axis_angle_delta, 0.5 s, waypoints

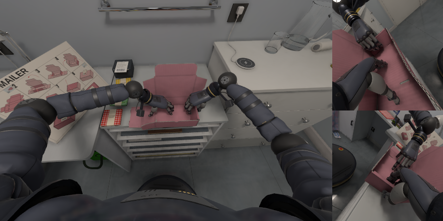R 502 -122 811, -1 3 -100, -16 99 3, 17, tips 16 34 123, 21 65 125, 4 65 124, -13 64 121, -28 65 109. L 487 56 796, 5 1 -100, -21 98 0, 96, tips 16 12 123, 21 -104 125, 4 -107 125, -12 -107 121, -28 -103 103. Base. Camera 119 5 1355, 57 3 -82, 6 -100 0

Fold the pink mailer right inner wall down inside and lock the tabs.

right position: 0.3 -0.3 0.6; rotation: 0.95 0.16 -0.26 1.8; gripper: 0.0; thumb: 0.1 2.9 -1.2; index: 0.0 -2.1 -0.7; middle: 0.0 -1.2 -0.3; ring: 0.1 -0.4 -0.1; little: 0.0 -0.5 0.0
left position: -0.3 0.4 -1.1; rotation: 0.83 0.54 -0.12 2.7; gripper: 8.7; thumb: 0.0 0.0 0.0; index: 0.0 -0.2 -0.1; middle: 0.3 1.1 0.2; ring: 0.0 0.0 0.0; little: 0.0 -0.1 -0.1
base: 0.0 0.0 0.0
